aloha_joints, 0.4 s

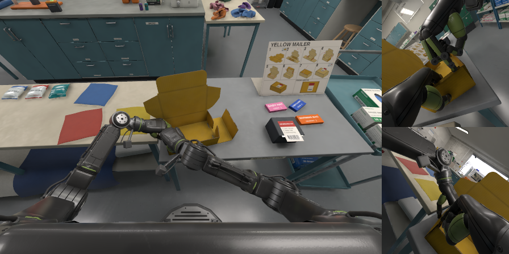R joints 25 14 -64 114 -4 -63 40, 396 103 892, 28 23 -93, 76 54 36, 0, tips 21 44 80, 17 48 125, 6 44 74, -10 41 66, -22 38 60. L joints 21 28 -23 89 80 -71 -64, 457 119 839, 7 -28 -96, -19 94 -28, 9, tips 16 -36 123, 21 -61 125, 3 -60 124, -12 -60 121, -29 -60 109. Torso joints 471. Base. Head 0 54. Camera 94 1 1430, 59 0 -81, 0 -100 0
[0.366, 0.486, -0.393, 1.551, 1.389, -1.235, -1.111, 0.09, 0.016, -0.036, 0.123, 0.021, -0.061, 0.125, 0.003, -0.060, 0.124, -0.012, -0.060, 0.121, -0.029, -0.060, 0.109, 0.436, 0.236, -1.124, 1.992, -0.073, -1.101, 0.701, 0.00, 0.021, 0.044, 0.080, 0.017, 0.048, 0.125, 0.006, 0.044, 0.074, -0.010, 0.041, 0.066, -0.022, 0.038, 0.060, 0.471, 0.000, 0.000, 0.000, -0.001, 0.944]

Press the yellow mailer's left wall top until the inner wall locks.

[0.360, 0.484, -0.391, 1.540, 1.390, -1.229, -1.116, 0.00, 0.015, -0.048, 0.120, 0.021, -0.052, 0.123, 0.005, -0.052, 0.121, -0.013, -0.059, 0.120, -0.027, -0.058, 0.109, 0.423, 0.239, -1.128, 1.965, -0.084, -1.072, 0.706, 0.00, 0.021, 0.044, 0.080, 0.017, 0.047, 0.125, 0.006, 0.043, 0.075, -0.010, 0.041, 0.066, -0.022, 0.038, 0.060, 0.471, 0.000, 0.000, 0.000, -0.002, 0.944]
